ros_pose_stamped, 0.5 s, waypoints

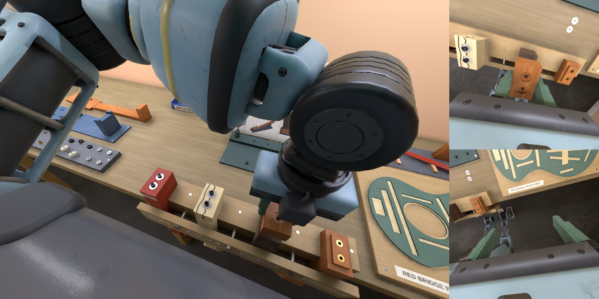R 291 -365 302, 0 0 -100, 0 -100 0, 110. L 322 -23 164, 0 1 -100, 2 -100 -1, 42. Base. Head 20 48. Camera 189 27 446, 63 23 -74, 34 -94 0
right_pose: {position: {x: 0.2909, y: -0.3650, z: 0.3024}, orientation: {x: 1.000, y: 0.000, z: 0.001, w: 0.001}}
right_gripper: {position: 0.1100}
left_pose: {position: {x: 0.3215, y: -0.0230, z: 0.1636}, orientation: {x: -1.000, y: -0.012, z: -0.001, w: 0.005}}
left_gripper: {position: 0.0423}
base: {forward: 0.0000, left: 0.0000, turn_left: 0.000}
head: {pan: 0.350, tilt: 0.839}

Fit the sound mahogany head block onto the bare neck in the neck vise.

right_pose: {position: {x: 0.2911, y: -0.3652, z: 0.3023}, orientation: {x: 1.000, y: 0.000, z: 0.001, w: 0.000}}
left_pose: {position: {x: 0.3215, y: -0.0231, z: 0.1637}, orientation: {x: -1.000, y: -0.012, z: -0.001, w: 0.005}}
left_gripper: {position: 0.0324}
base: {forward: -0.0052, left: -0.0664, turn_left: 0.004}
head: {pan: 0.349, tilt: 0.839}
